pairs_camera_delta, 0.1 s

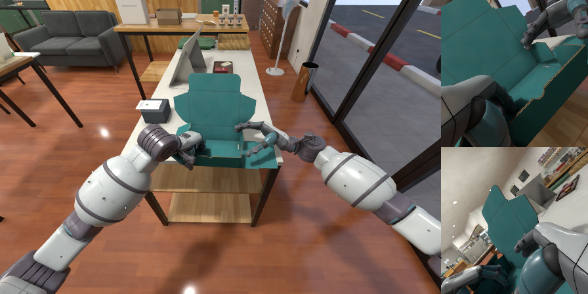R 95 -29 691, -95 30 -5, -28 -78 57, 110, tips 21 -7 153, 30 123 155, 6 124 154. L -103 41 723, 4 60 80, -37 75 -55, 78, tips 22 -9 154, 30 -106 155, 6 -109 154. Base. Head 0 47. Camera 1373, 0 -68 -73

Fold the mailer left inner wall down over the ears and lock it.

R: position x=-3 y=+18 z=-5 rotation rx=+1.3 ry=-0.3 rz=-0.4 grip=-1 thumb thumb_x=+0 thumb_y=+0 thumb_z=+0 index index_x=+0 index_y=+0 index_z=+0 middle middle_x=-1 middle_y=-1 middle_z=+0 | L: position x=-1 y=+9 z=+8 rotation rx=-2.2 ry=-0.5 rz=+0.6 grip=-2 thumb thumb_x=+0 thumb_y=+0 thumb_z=+0 index index_x=+0 index_y=+1 index_z=+0 middle middle_x=+0 middle_y=+1 middle_z=+1 | base forward=+0 left=+0 turn_left=+0.0 | head pan=-0.1 tilt=+0.0
